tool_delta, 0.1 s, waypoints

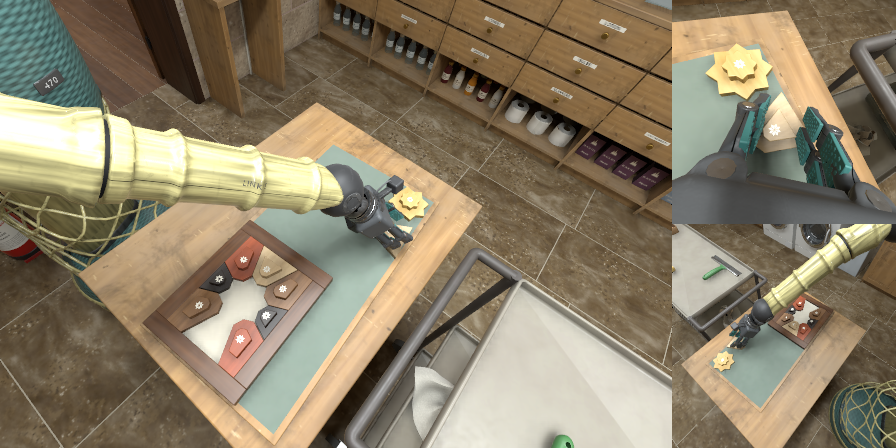R 175 623 372, 61 78 16, 25 1 -97, 45. Camera 676, 6 85 52, 100 -7 0

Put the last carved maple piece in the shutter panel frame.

R500501501499500501490
